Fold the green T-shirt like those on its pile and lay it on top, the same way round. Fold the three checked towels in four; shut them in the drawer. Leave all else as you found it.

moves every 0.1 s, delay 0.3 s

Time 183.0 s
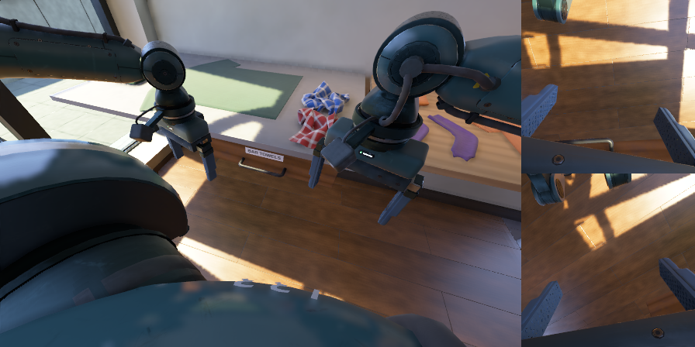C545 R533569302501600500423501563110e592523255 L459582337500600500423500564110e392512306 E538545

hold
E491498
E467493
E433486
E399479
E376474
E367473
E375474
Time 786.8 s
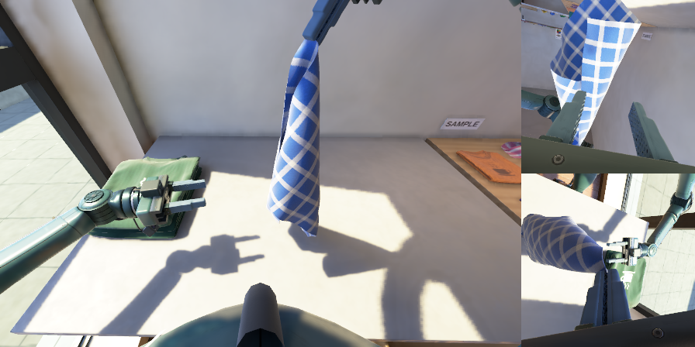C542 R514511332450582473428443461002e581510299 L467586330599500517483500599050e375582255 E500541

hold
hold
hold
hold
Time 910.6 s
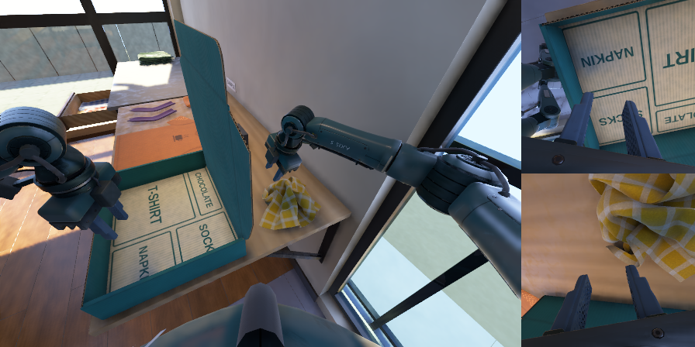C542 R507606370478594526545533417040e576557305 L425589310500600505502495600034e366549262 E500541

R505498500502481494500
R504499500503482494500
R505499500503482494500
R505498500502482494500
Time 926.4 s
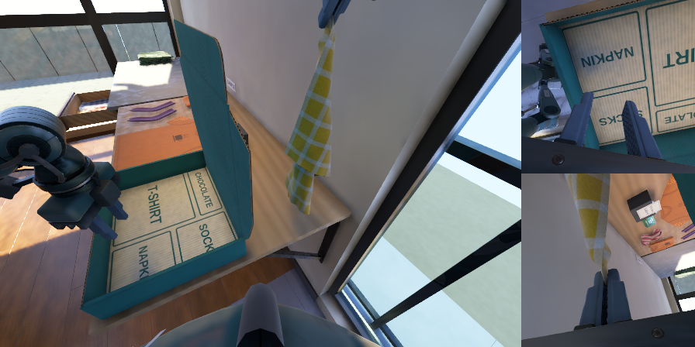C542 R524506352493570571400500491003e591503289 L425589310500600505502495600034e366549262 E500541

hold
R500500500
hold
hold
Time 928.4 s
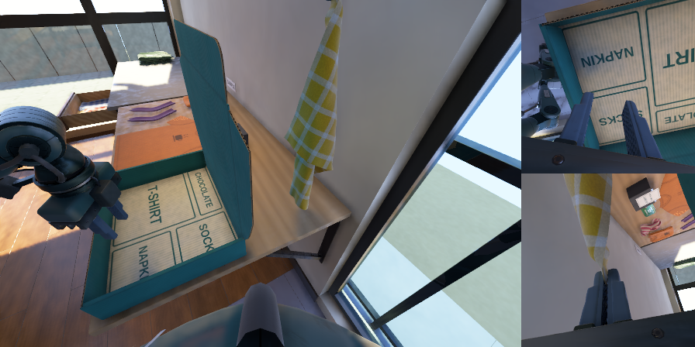C542 R524499350494567574400500492003e590500288 L425589310500600505502495600034e366549262 E500541

hold
hold
hold
hold
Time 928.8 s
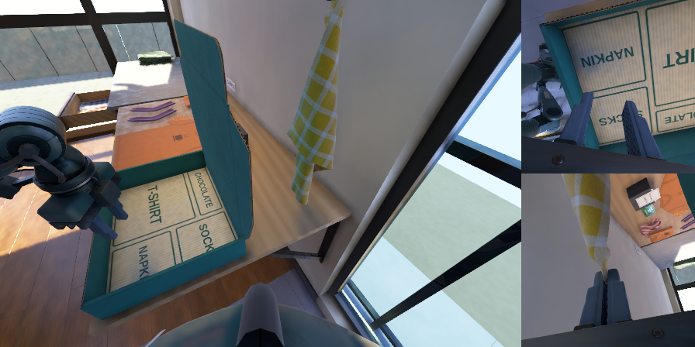C542 R524499350494567574400500492003e590500288 L425589310500600505502495600034e366549262 E500541

B494499500
B483496500
B468492500
B455489500
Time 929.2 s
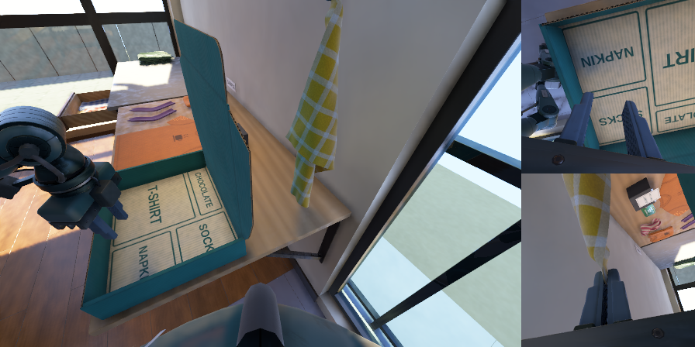C542 R524499350494567574400500492003e590500287 L425589310500600505502495600034e366549261 E500541

B446487500
B441486499
B441486499
B443487500
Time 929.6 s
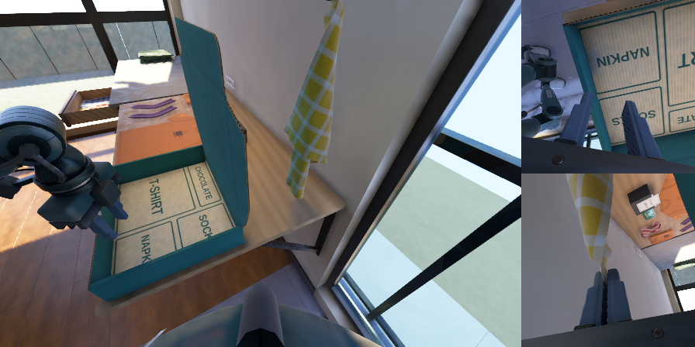C542 R524499350494567574400500492003e591500285 L425589310500600505502495600034e367549259 E500541

B451489500
B462491500
B476494500
B490498500
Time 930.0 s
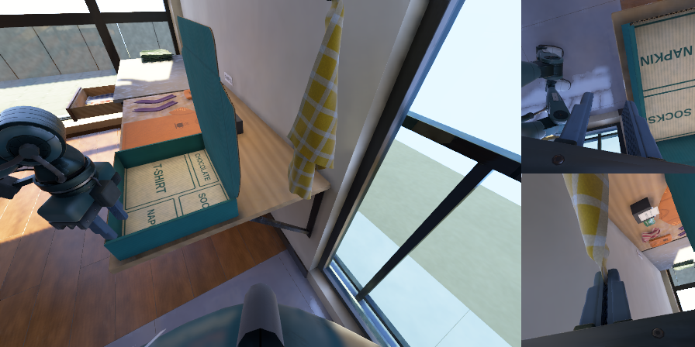C542 R524499350494567574400500492003e590500288 L425589310500600505502495600034e366549262 E500541

B498502500
B500506501
B498510502
B495515503
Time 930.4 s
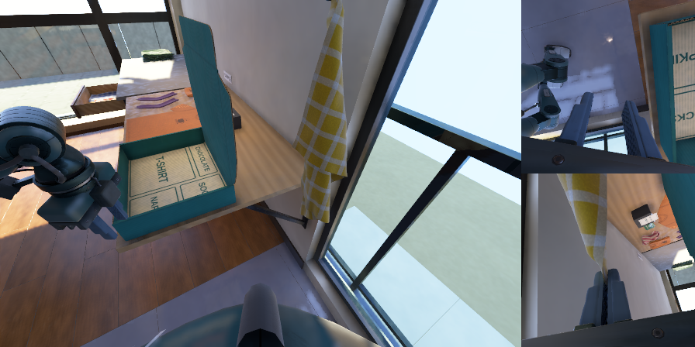C542 R524499350494567574400500492003e590500288 L425589310500600506502494600034e366549262 E500541

B493519504
B492523505
B491526505
B490529506
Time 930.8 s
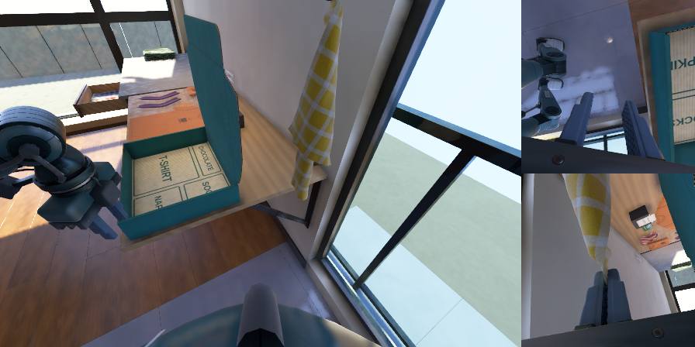C542 R524499350494567574400500492003e590500288 L425589310500600505502495600034e366549262 E500541

B490532507
B489534507
B489536507
B488538508
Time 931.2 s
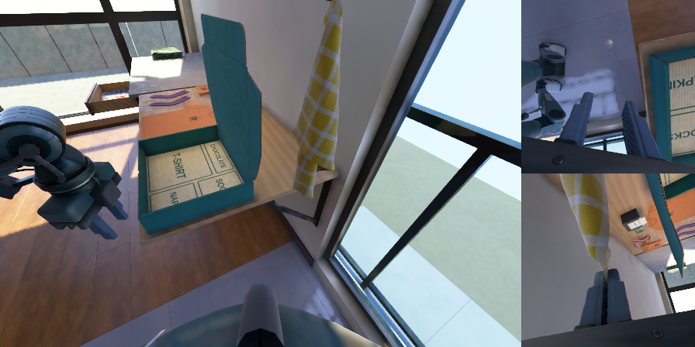C542 R524499350494567574400500492003e588500288 L425589310500600505502495600034e364549261 E500541

B488539508
B487539508
B487539508
B487539508
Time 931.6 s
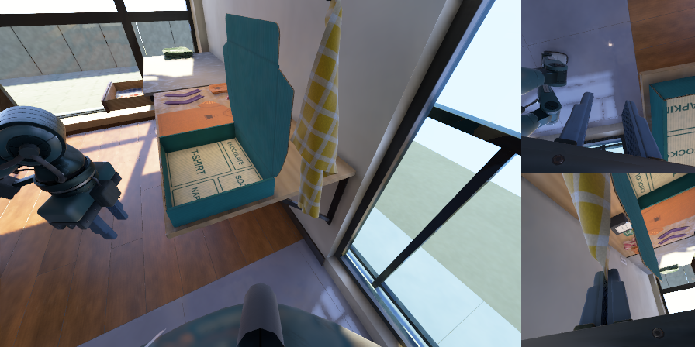C542 R524499350494567574400500492003e588500288 L425589310500600505502495600034e364549261 E500541

B488538508
B489536508
B490534507
B490531506
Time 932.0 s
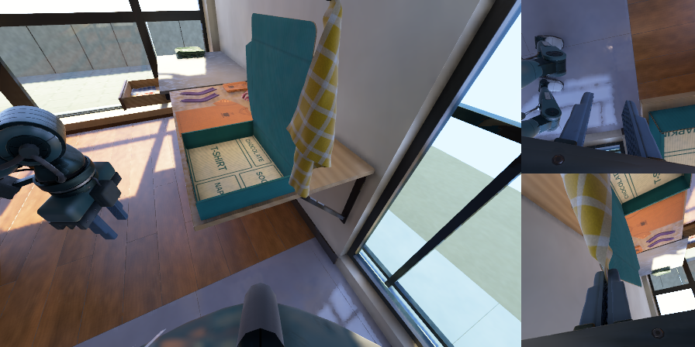C542 R524499350494567574400500492003e588500288 L425589310500600505502495600034e364549261 E500541

B491529506
B492526506
B493522505
B494518503
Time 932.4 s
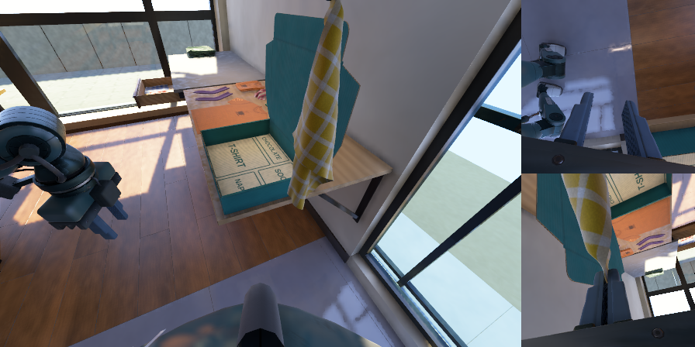C542 R524499350494567574400500492003e588500288 L425589310500600505502495600034e365549261 E500541

B495514503
B497510502
B498506501
hold
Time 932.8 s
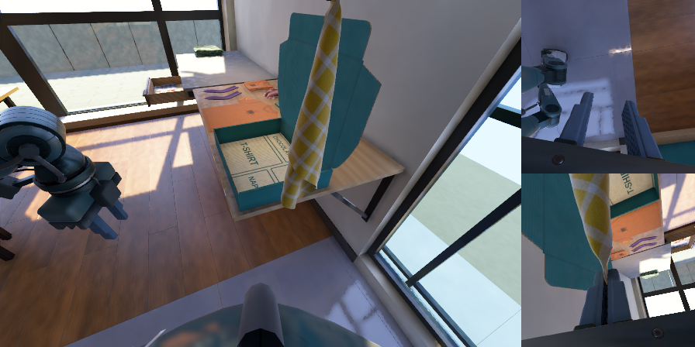C542 R524499350494567574400501492003e590500288 L425589310500600505502495600034e366549262 E500541

B501503501
B504506503
B505510505
B506513507
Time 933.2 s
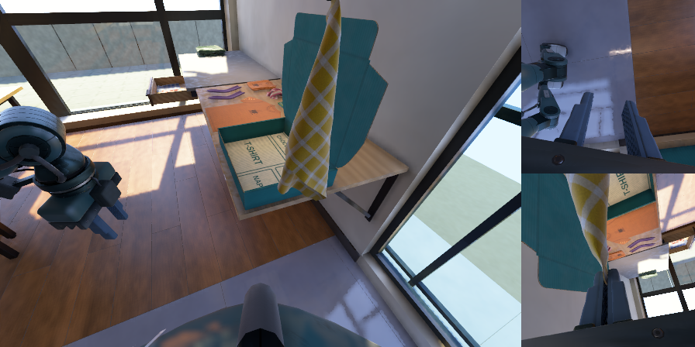C542 R524499350494567574400500492003e590500288 L425589310500600505502495600034e366549262 E500541

B508517508
B510520509
B511524511
B512526513
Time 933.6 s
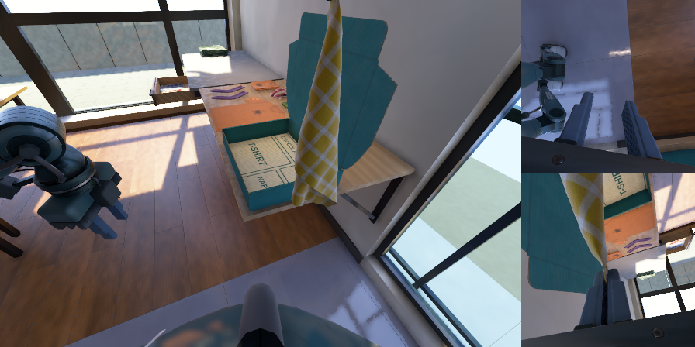C542 R524499350494567574400500492003e589500289 L425589310500600505502495600034e365549262 E500541

B514529514
B515531515
B516533515
B516535516
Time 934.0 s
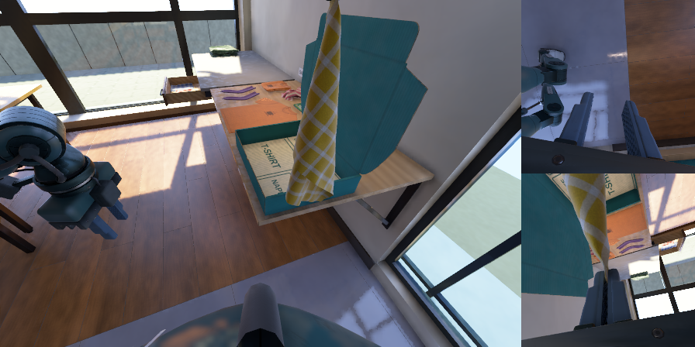C542 R524499350494567574400500492003e588500289 L425589310500600505502495600034e364549262 E500541

B517537517
B518539519
B519540519
B519540519
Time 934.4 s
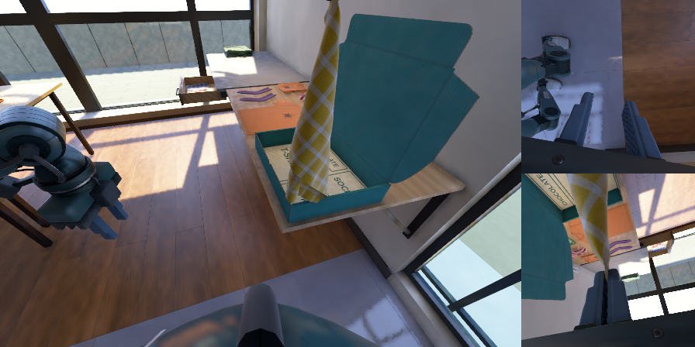C542 R524499350494567574400500492003e587500289 L425589310500600505502495600034e364549262 E500541

B519540519
B519541520
B519541519
B519540519
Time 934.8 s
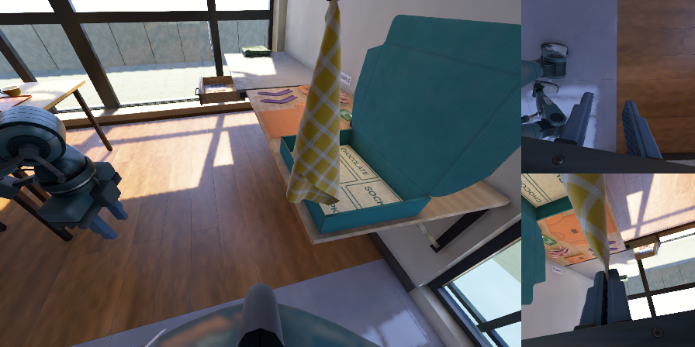C542 R524499350494567574400500492003e587500290 L425589310500600505502495600034e364549262 E500541

B518539518
B518538518
B517537517
B516535517
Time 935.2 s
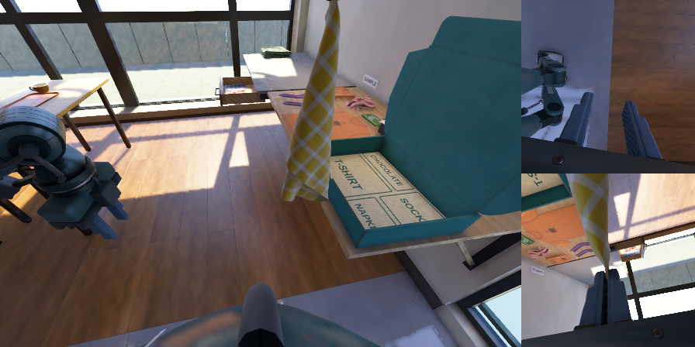C542 R524499350494567574400500492003e590500288 L425589310500600505502495600034e366549262 E500541

B515532516
B515530514
B514528513
B512526512
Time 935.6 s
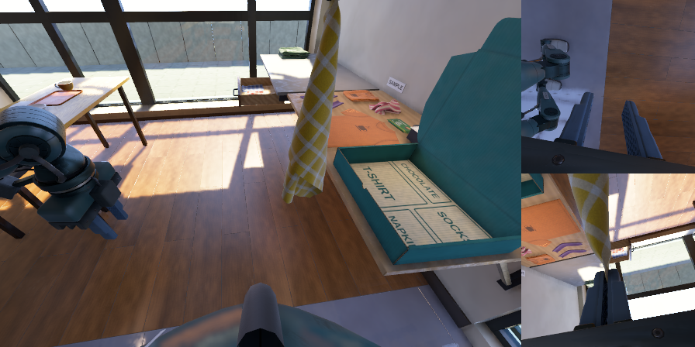C542 R524499350494567574400500492003e590500288 L425589310500600505502495600034e366549262 E500541

B510522511
B509519509
B508516508
B506513506
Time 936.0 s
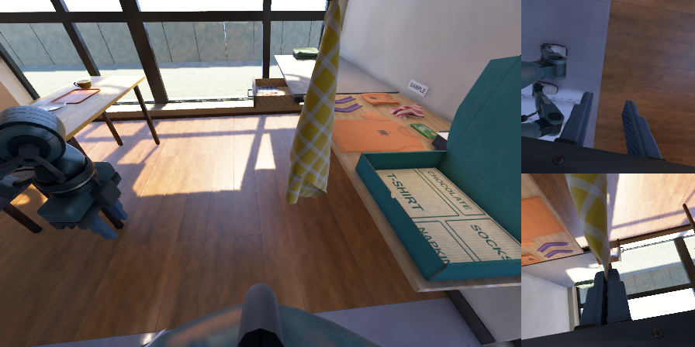C542 R524499350494567574400501492003e589500289 L425589310500600505502495600034e365549262 E500541

B504509504
B503505502
hold
B504501500
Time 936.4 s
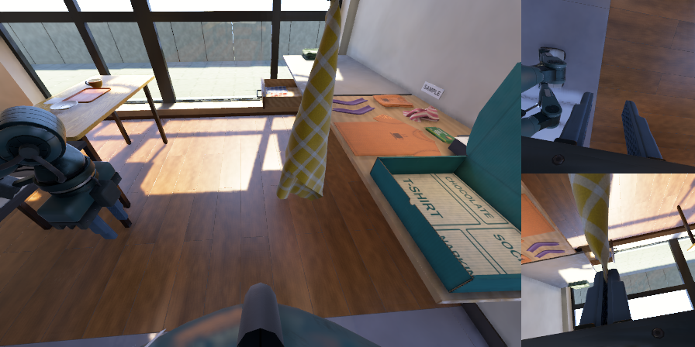C542 R524499350494567574400500492003e590500288 L425589310500600505502495600034e366549262 E500541

B508502500
B515503501
B521504501
B527504501
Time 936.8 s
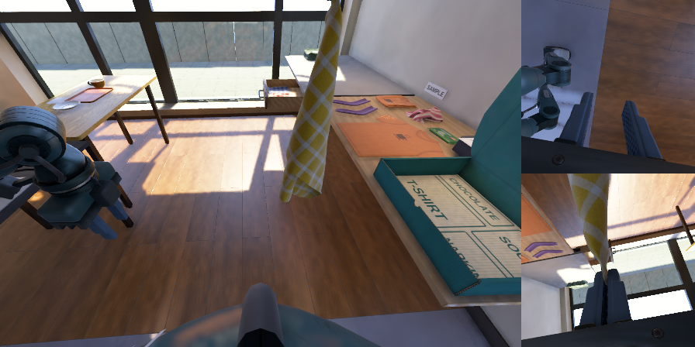C542 R524499350494567574400500492003e590500288 L425589310500600505502495600034e366549262 E500541

B532505501
B537506501
B543508501
B547508501
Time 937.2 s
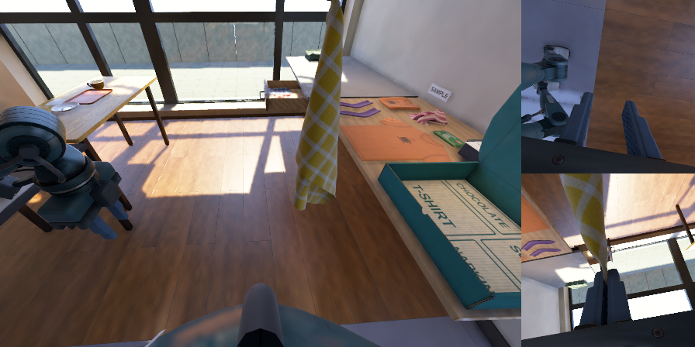C542 R524499350494567574400500492003e590500290 L425589310500600505502495600034e366549264 E500541

B551509502
B556509502
B560510502
B563511502
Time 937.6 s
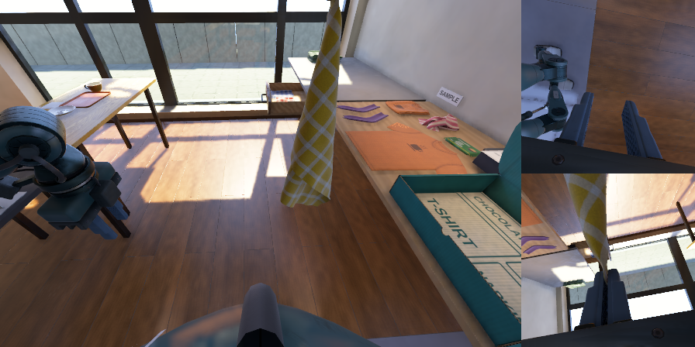C542 R524499350494567574400500492003e590500291 L425589310500600505502495600034e366549265 E500541

B566512502
B569512502
B572512502
B573512502
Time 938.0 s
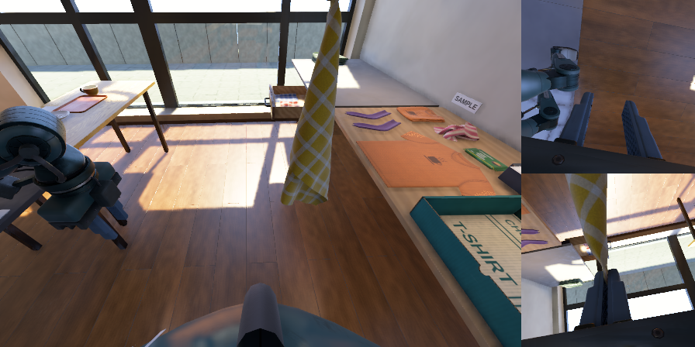C542 R524499350494567574400500492003e590500288 L425589310500600505502495600034e366549262 E500541

B574512502
B575513502
B576513503
B575513503
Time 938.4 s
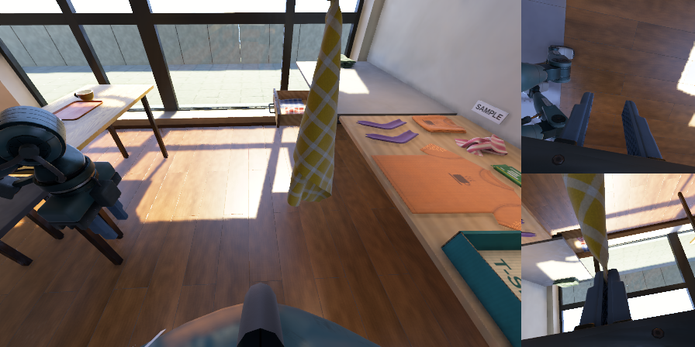C542 R524499350494567574400500492003e589500292 L425589310500600505502495600034e365549266 E500541

B575512502
B574512502
B572512502
B570512502
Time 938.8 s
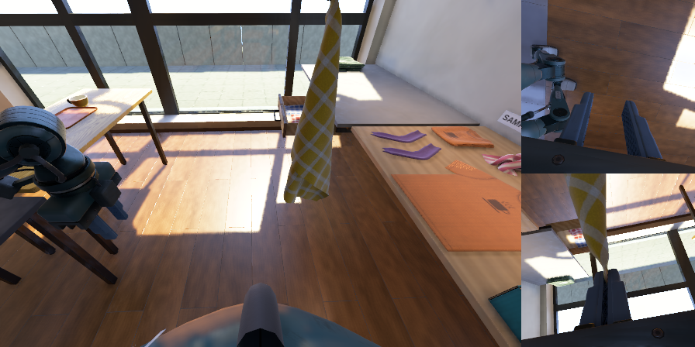C542 R524499350494567574400500492003e589500292 L425589310500600505502495600034e366549266 E500541

B567512502
B565511502
B562511502
B558510502
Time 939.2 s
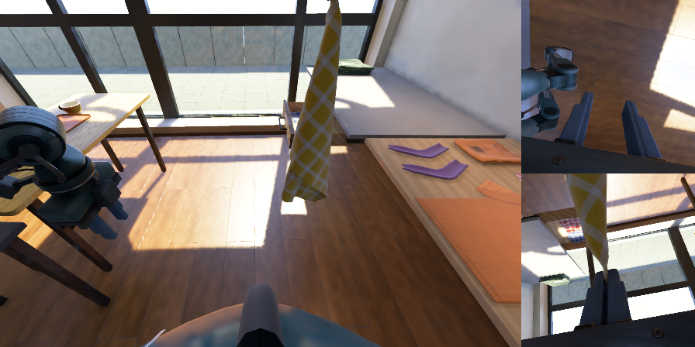C542 R524499350494567574400500492003e590500288 L425589310500600505502495600034e366549262 E500541

B554509502
B549508501
B544507501
B539507501
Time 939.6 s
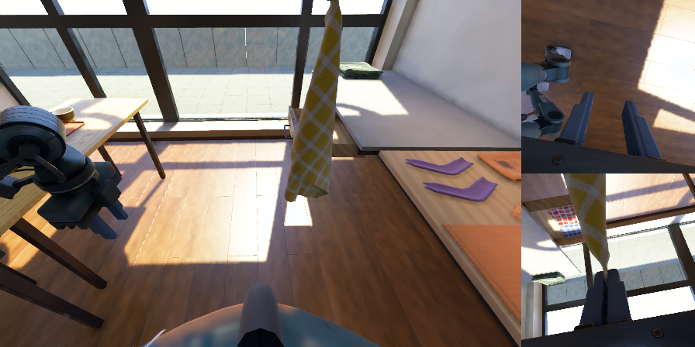C542 R524499350494567574400500492003e590500288 L425589310500600505502495600034e366549262 E500541

B535506501
B529505501
B523504501
B518503501
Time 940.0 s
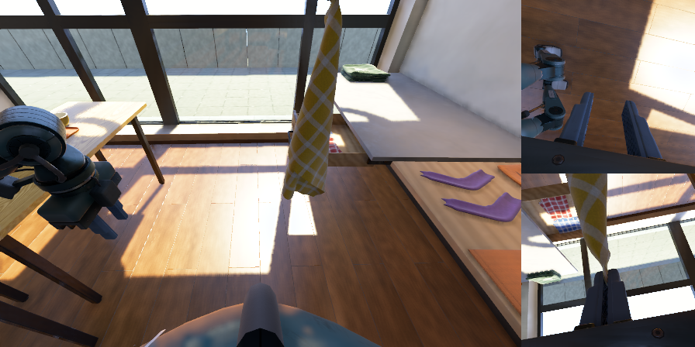C542 R524499350494567574400500492003e590500290 L425589310500600505502495600034e366549263 E500541

B512502500
B506501500
hold
hold
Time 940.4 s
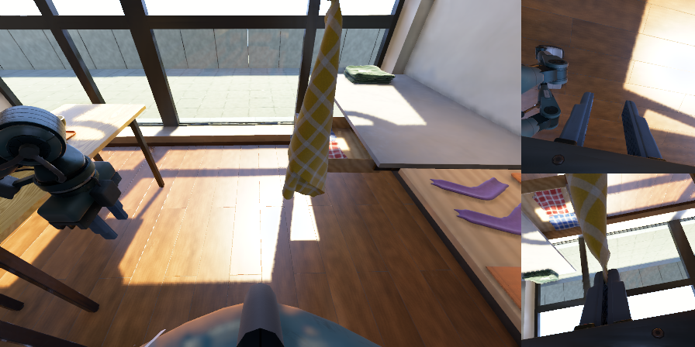C542 R524499350494567574400500492003e590500288 L425589310500600505502495600034e366549262 E500541

hold
hold
hold
hold
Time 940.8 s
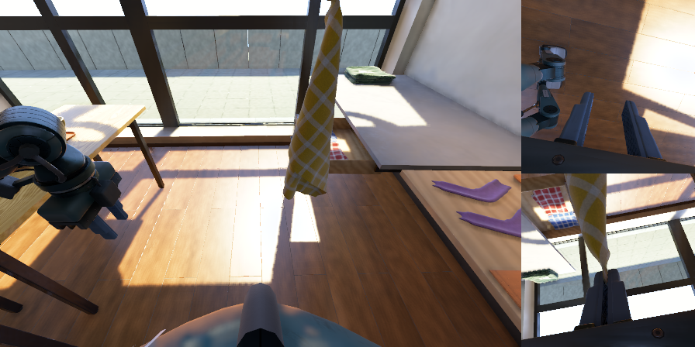C542 R524499350494567574400500492003e590500288 L425589310500600505502495600034e366549262 E500541

hold
hold
hold
hold
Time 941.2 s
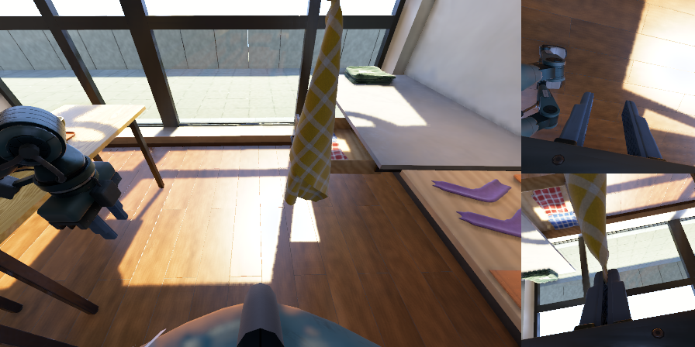C542 R524499350494567574400500492003e590500288 L425589310500600505502495600034e366549262 E500541

hold
hold
hold
hold
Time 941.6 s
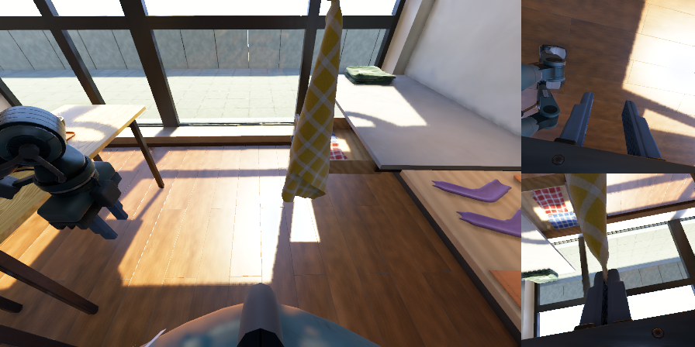C542 R524499350494567574400500492003e590500288 L425589310500600505502495600034e366549262 E500541

hold
hold
hold
hold
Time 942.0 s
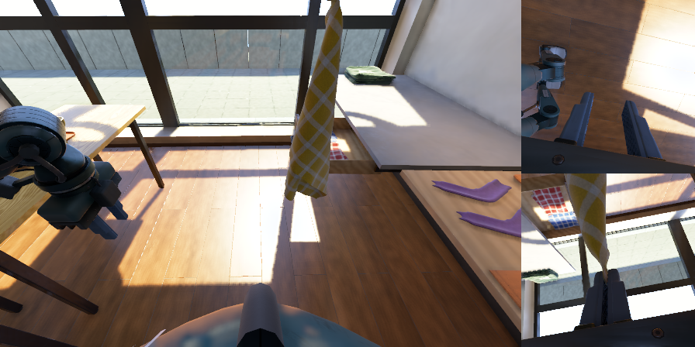C542 R524499350494567574400500492003e590500288 L425589310500600505502495600034e366549262 E500541

hold
hold
hold
hold
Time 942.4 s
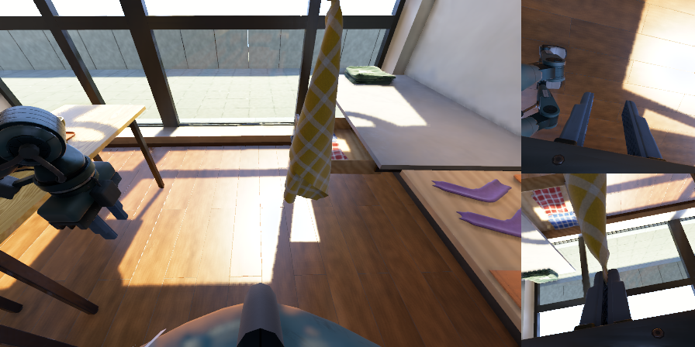C542 R524499350494567574400500492003e590500288 L425589310500600505502495600034e366549262 E500541

hold
hold
hold
hold
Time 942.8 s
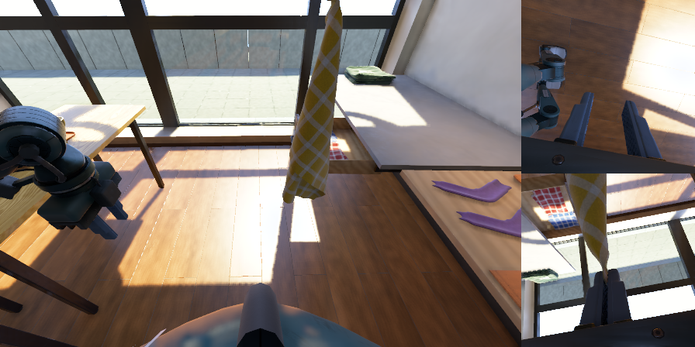C542 R524499350494567574400500492003e590500288 L425589310500600505502495600034e366549262 E500541

hold
hold
hold
hold
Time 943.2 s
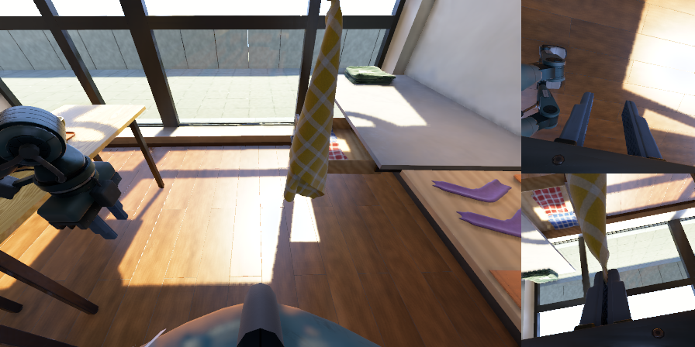C542 R524499350494567574400500492003e590500288 L425589310500600505502495600034e366549262 E500541

hold
hold
hold
hold
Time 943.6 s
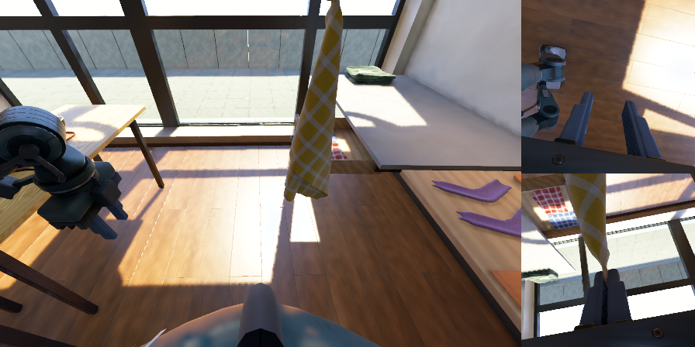C542 R524499350494567574400500492003e590500288 L425589310500600505502495600034e366549262 E500541

hold
hold
hold
hold
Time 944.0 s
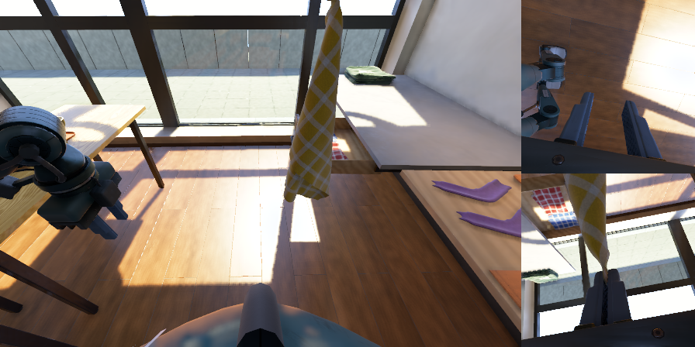C542 R524499350494567574400500492003e590500288 L425589310500600505502495600034e366549262 E500541

hold
hold
hold
hold
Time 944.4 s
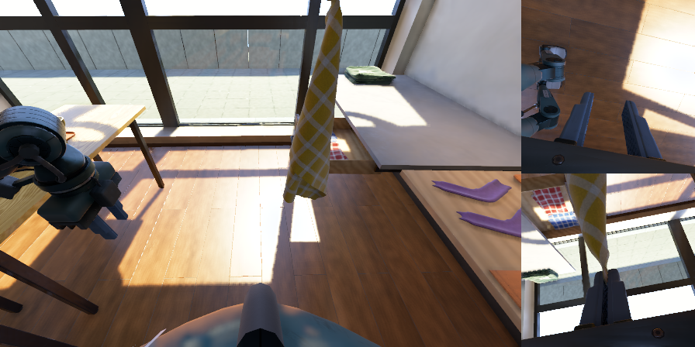C542 R524499350494567574400500492003e590500288 L425589310500600505502495600034e366549262 E500541

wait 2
B504501499
B511503497
B519505494
B525506492
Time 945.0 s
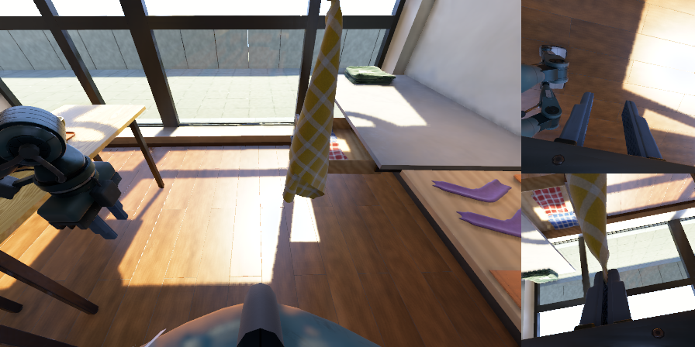C542 R524499350494567574400500492003e590500288 L425589310500600505502495600034e366549262 E500541

B532507490
B538509488
B544511486
B550512485
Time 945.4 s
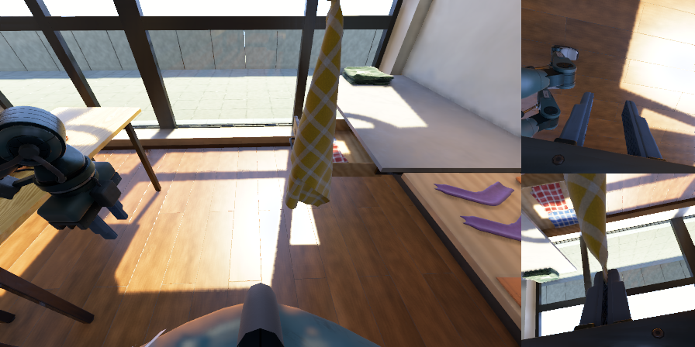C542 R524499350494567574400500492003e590500287 L425589310500600505502495600034e366549260 E500541

B555512483
B559513482
B563515480
B566515480
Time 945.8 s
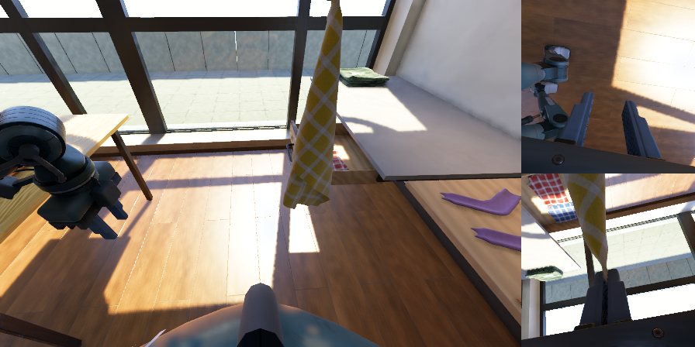C542 R524499350494567574400500492003e590500288 L425589310500600505502495600034e366549262 E500541

B569516479
B571516478
B572516477
B572516477
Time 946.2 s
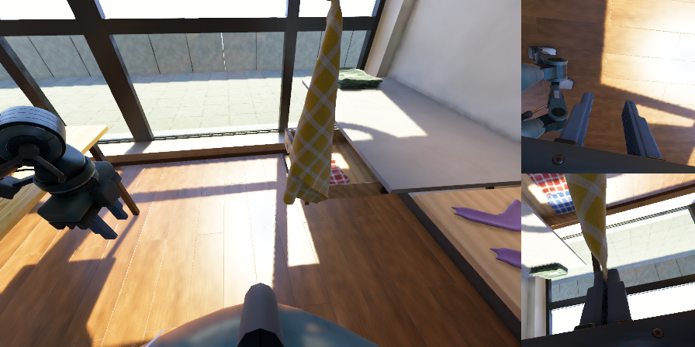C542 R524499350494567574400500492003e590500285 L425589310500600505502495600034e367549257 E500541

B572517478
B572517478
B571516478
B569515478
